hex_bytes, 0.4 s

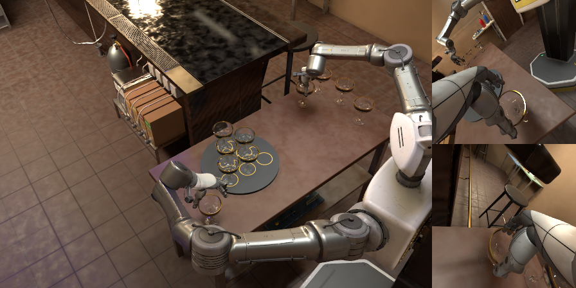R 362 1260 1538, 0 100 0, 1 0 100, 82, tips 10 1 133, 25 97 135, 7 100 135, -11 97 131. L -85 1218 859, 0 100 0, -87 0 -48, 104, tips 9 9 133, 25 -111 135, 7 -111 136, -11 -111 131. Base. Camera 1368, -4 73 68, 100 5 0

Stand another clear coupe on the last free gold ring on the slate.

8007F97C88008008005BC7FB89C80B7F67DA808800804801800829800800800800800800800016800800800800800800800800800800800800800800800
